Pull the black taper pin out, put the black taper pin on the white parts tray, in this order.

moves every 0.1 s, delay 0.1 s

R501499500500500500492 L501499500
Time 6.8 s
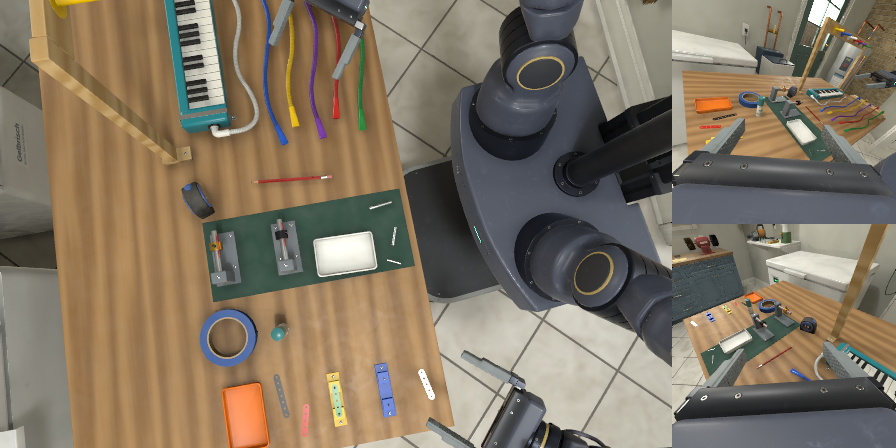C582 R490674341457545422412497547110e567590373 L547678209416527546542479588110e616592209

R497502494500501500500
R492505484501503499484
R486508472502505498500
R481511462502507498486
R478512455502508497500
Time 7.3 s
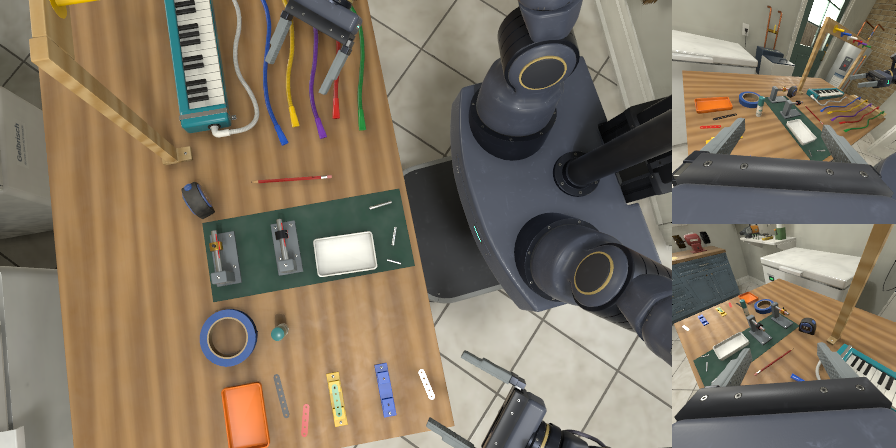C582 R484678330453548426415498553087e563591371 L547678209416527546542479588110e616592210

R478512453503508497492
R478511453503508497500
R478511454503508498492
R478511455503508498500
R478511454502508497493
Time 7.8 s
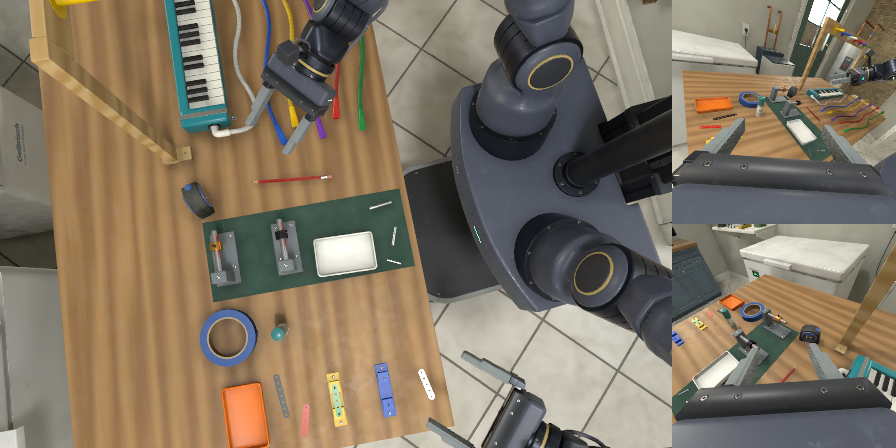C582 R472684305446554436423499564071e551593364 L547678208416527546542479588110e616592210

R478512454502508497500
R477513455503508497492 L501500501
R476515456503509497500
R475517458503509498500
R476518463503507498500
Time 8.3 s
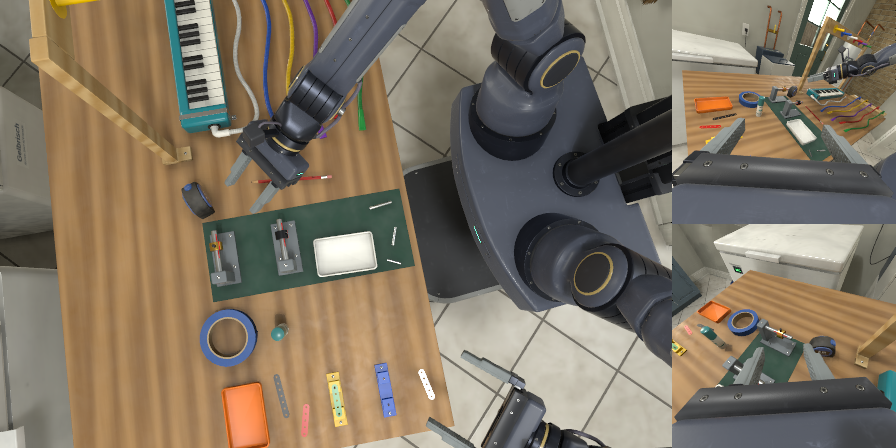C582 R460692281441560447434501575056e537598341 L547678209416527546542479588110e616592210

R478518470502506499500
R481517480501506499500
R486515486501505499500
R491509494
hold
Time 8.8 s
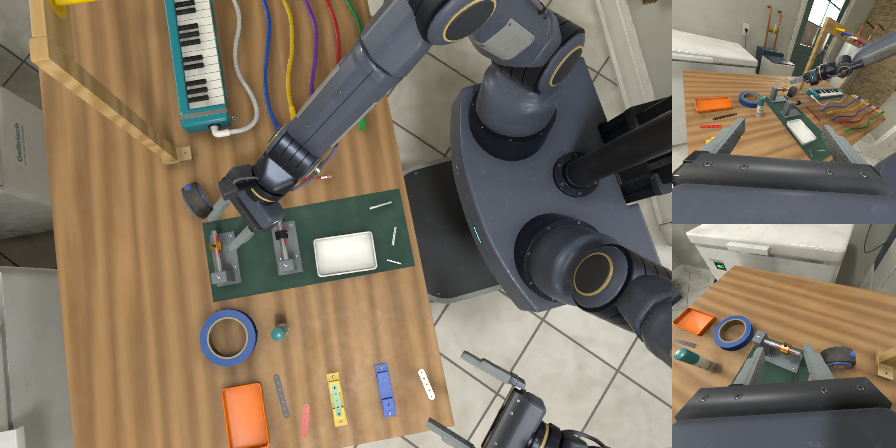C582 R451701270438564454440500580056e532605324 L547678208416527546542479588110e616592210

hold
hold
hold
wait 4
R495505497500500500471
R490511493500500500460
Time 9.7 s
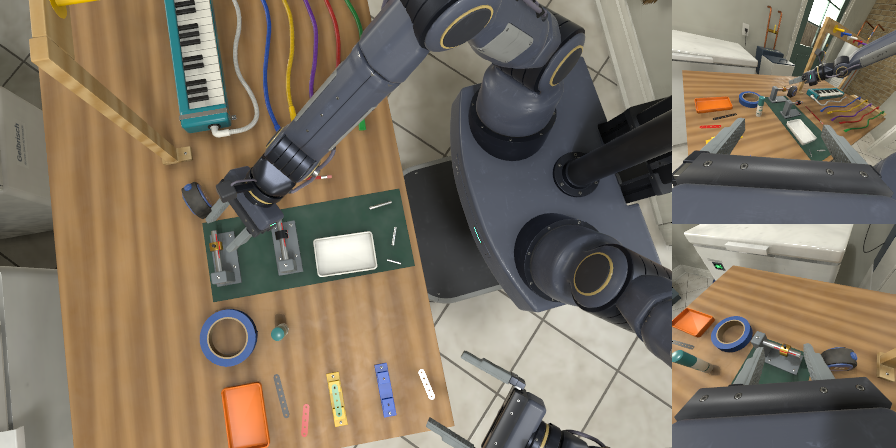C582 R451701270438563454440500580056e532606323 L547678208416527546542479588110e616592209

R487516491500500500460
R488516492500500500460
R491513495
R494510497500500501473
R496507498
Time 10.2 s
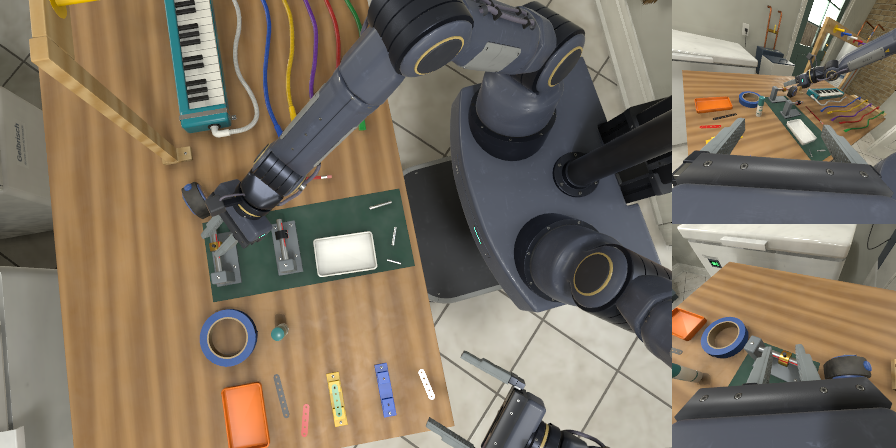C582 R445709266438563454440500580013e526613319 L547678208416527546542479588110e616592210

R498504499
hold
hold
R501499501500500500487
hold
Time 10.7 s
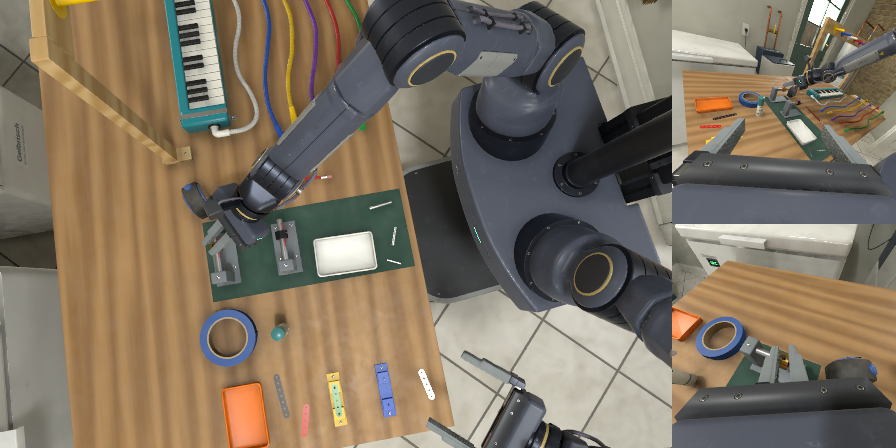C582 R444711265438563454440500580007e525614317 L547678208416527546542479588110e616592210

hold
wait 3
R500497501
R500494501
R501490501
R501486501
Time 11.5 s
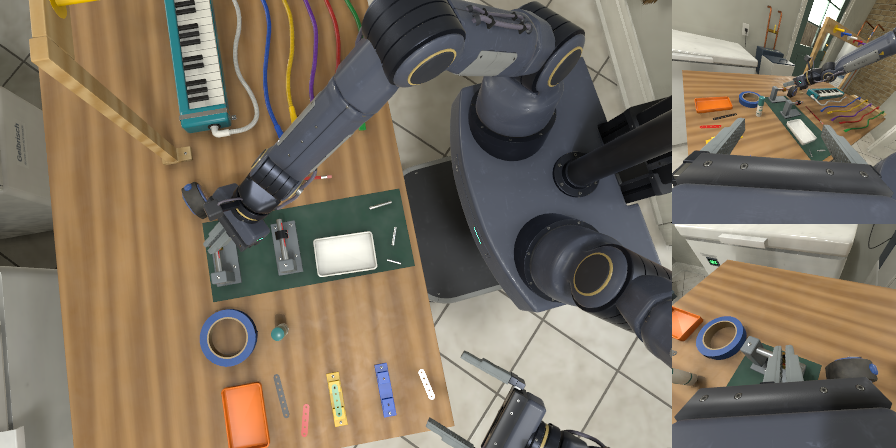C582 R444711265438564454440500580005e526614318 L546678208416527546542479588110e616592210

R501481501
R501479502
R501483502
R501482501
R501482500
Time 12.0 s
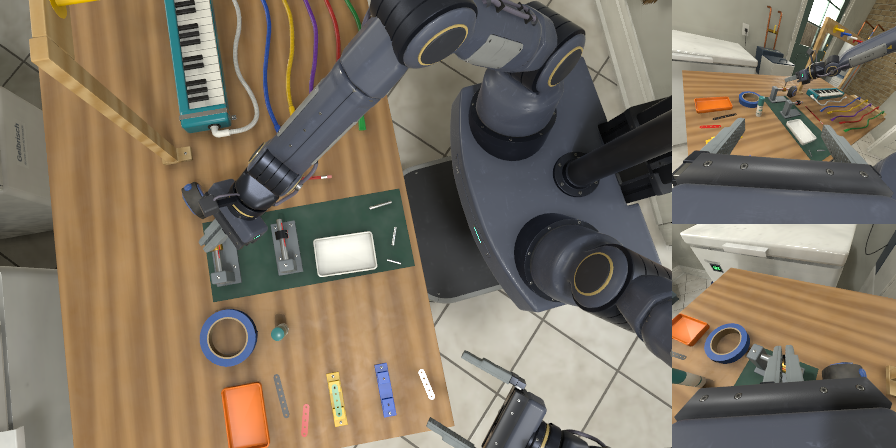C582 R444700265438563454440499580005e528609324 L547678208416527546542479588110e616592209

R501485501
R501491501
hold
hold
R510492501500499499500
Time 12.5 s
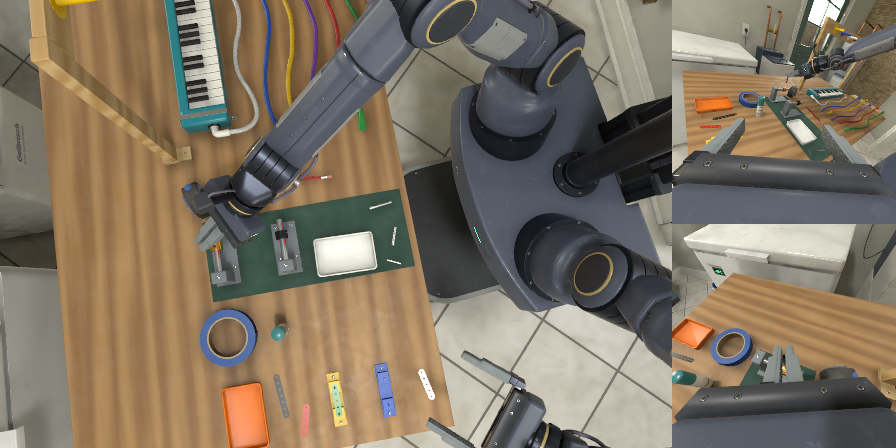C582 R444696265438563454440499580005e529607326 L547678208416527546542479588110e616592209

R522484502501497498500
R536478502502495498500
R547478502503494497500
R554483502504493496500
R557489503504493496500
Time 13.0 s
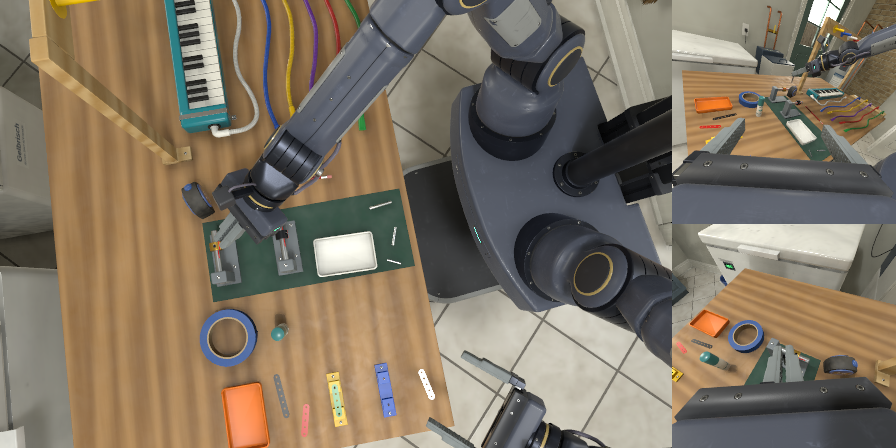C582 R460688266443567452435499576005e540597335 L547678208416527546542479588110e616592209

R558497502503493497500
R557504502503494497500
R556512502504493496500
R554519502504493496500
R551528503504493496500
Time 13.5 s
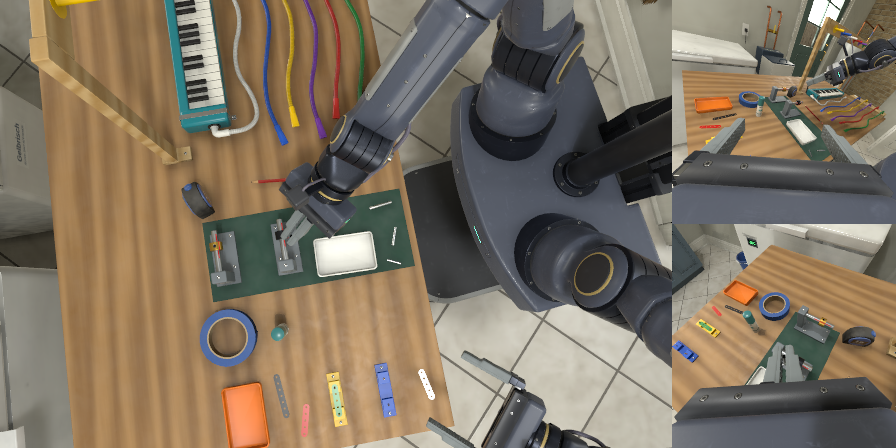C582 R489689267454573450426499567005e554590336 L547678208416527546542479588110e616592209

R547535502503493497500
R538542502503494497500e505506459
R531546502503494497500e496513456
R520544502503494497500e489518459
R512539502502495497500e486520463
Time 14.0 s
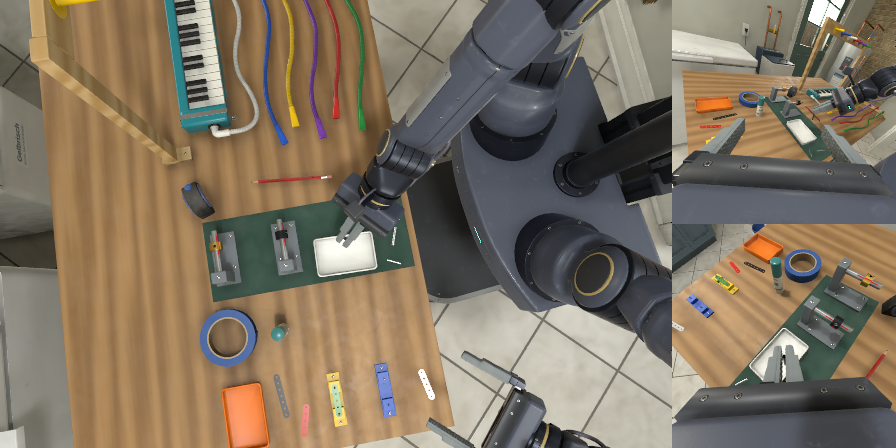C582 R510710268464578450418499558005e556594315 L547678208416527546542479588110e616592210

R507531502e487519469
R502521500e492515477
R498515495e493512483 L501499501
R494510490
R493508489
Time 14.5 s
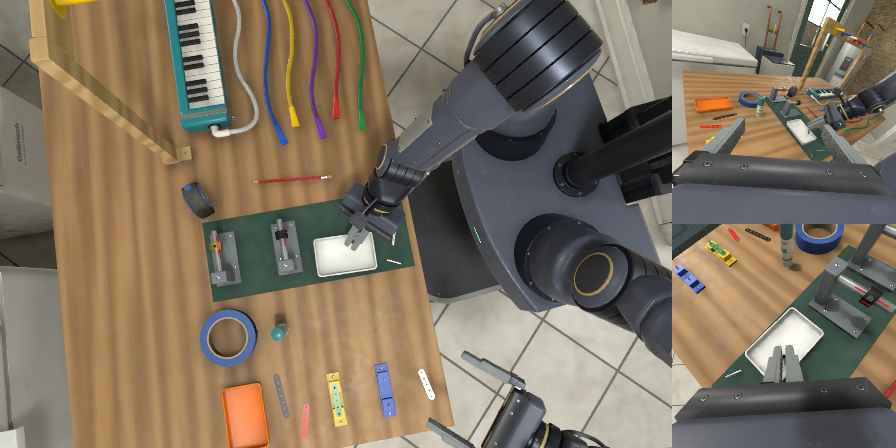C582 R511723266467580450417500555005e551602303 L547678208416527546542479588110e616592210

R494510492501500500500
R495511495
R497511497
R499509498
R499507499
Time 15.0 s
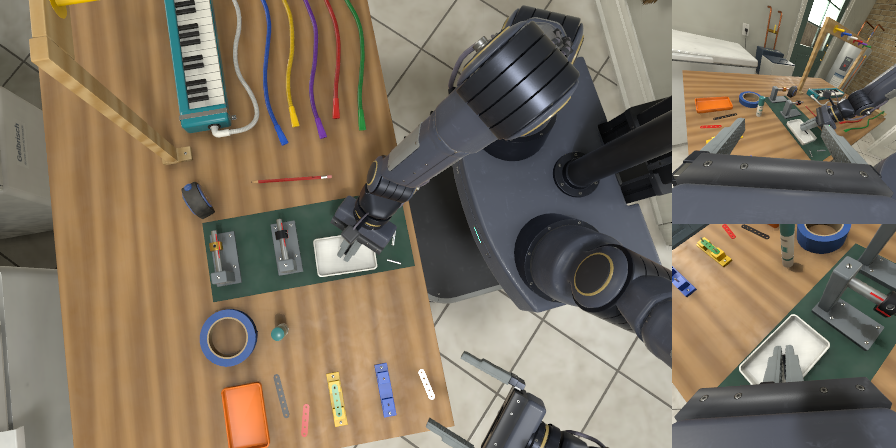C582 R508728262467580450417500555005e549607298 L547678208416527546542479588110e616592209

R500504500
hold
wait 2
R500499501500500500511
hold
hold
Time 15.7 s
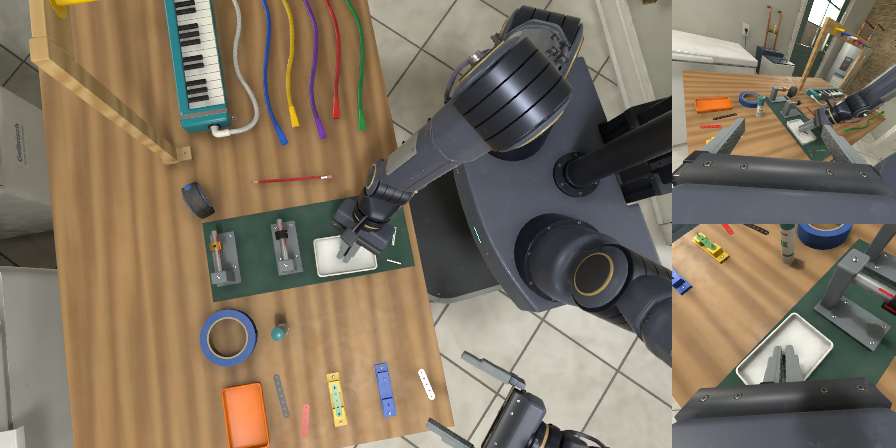C582 R508730262467580450417500555005e549608297 L547678208416527546542479588110e616592209

hold
hold
hold
R501493501498500501500
R502481502496500502500
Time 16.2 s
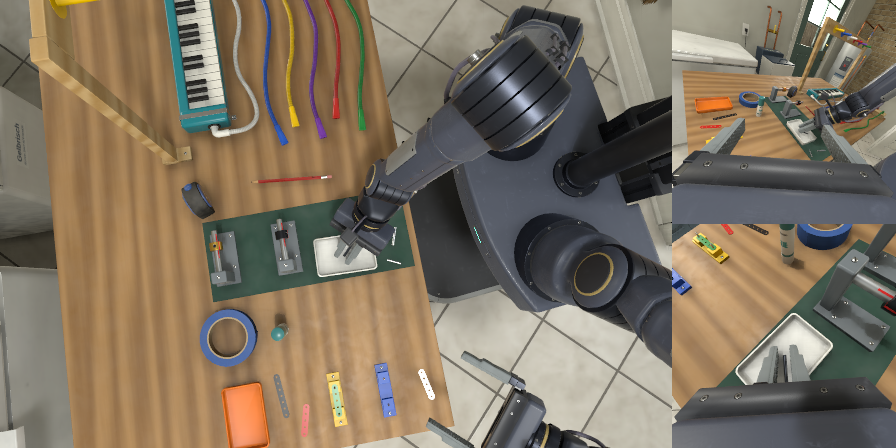C582 R508730262467580450417500555016e549607298 L547678208416527546542479588110e616592209

R503467505494500504534
R505457508493500505500
R508457511492500505500
R509461514493500505500
R508474512495500504500
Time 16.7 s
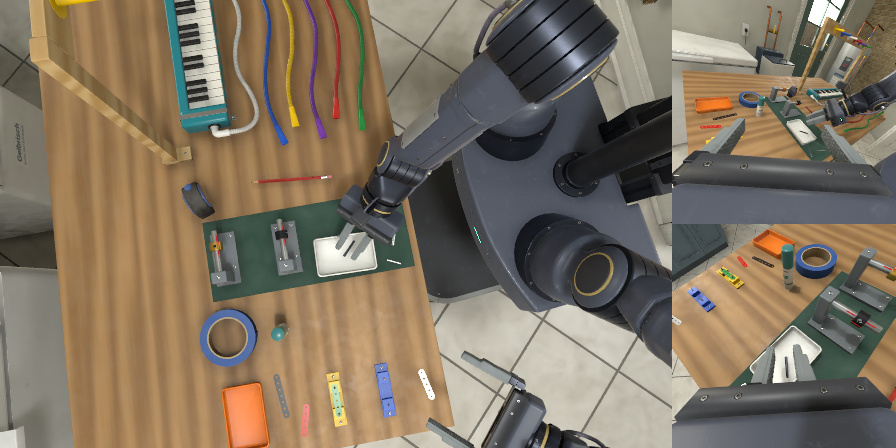C582 R510712265462571441417500555040e558595311 L547678208416527546542479588110e616592209

R504488506
hold
hold
hold
R501499501
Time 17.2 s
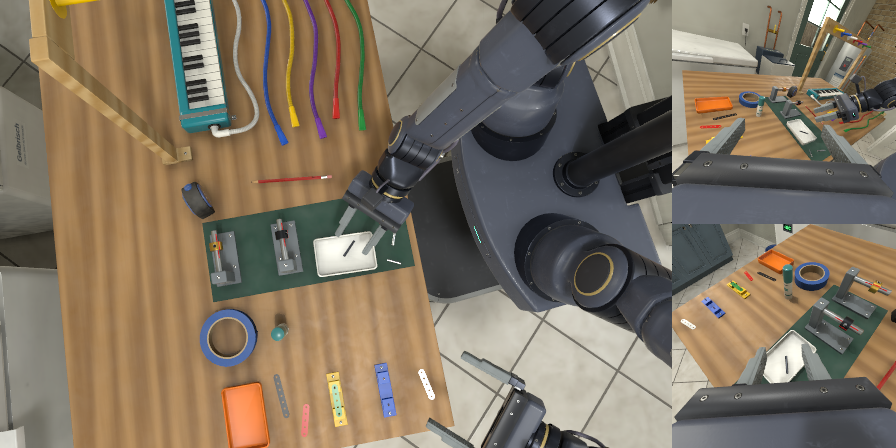C582 R511707267460568439416500555050e560593314 L547678208416527546542479588110e616592209

hold
hold
hold
hold
hold
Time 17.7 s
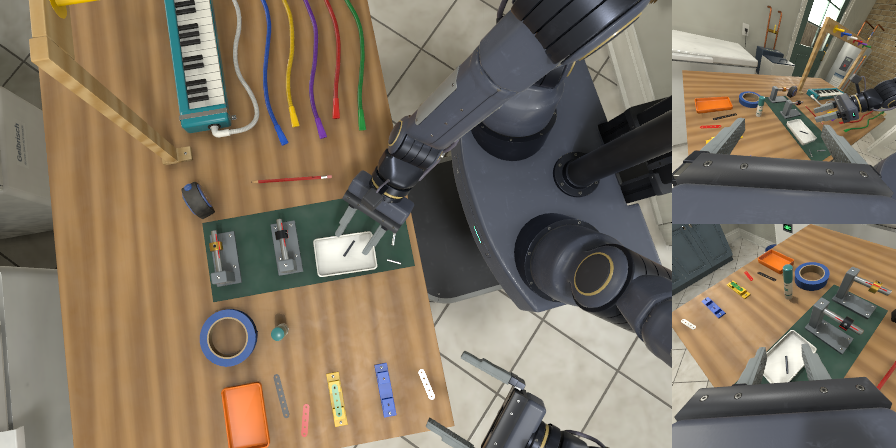C582 R512707267460569439416500555050e560593314 L547678208416527546542479588110e616592209

hold
hold
hold
hold
hold
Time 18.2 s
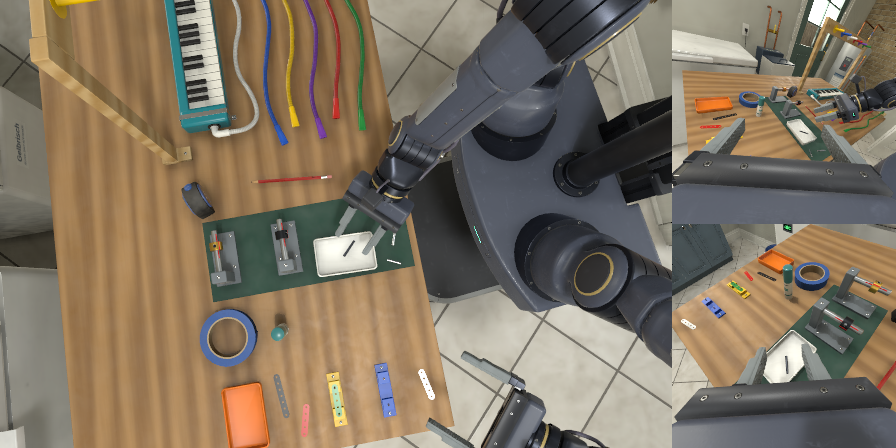C582 R512707267460569439416500555050e560593314 L547678208416527546542479588110e616592209

done
